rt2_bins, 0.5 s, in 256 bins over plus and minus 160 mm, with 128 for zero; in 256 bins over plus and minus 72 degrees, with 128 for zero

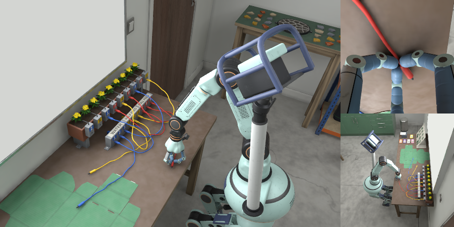R 311 104 1, -3 13 -99, -69 72 12, 6, tips 0 -7 133, 11 7 133, -12 6 133. Base. Camera -55 1090 1228, 29 -70 -65, -89 -44 8

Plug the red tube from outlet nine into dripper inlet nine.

0 128 128 130 128 128 128 255 128 139 119 114 121 116 141 120 117 128 128 128
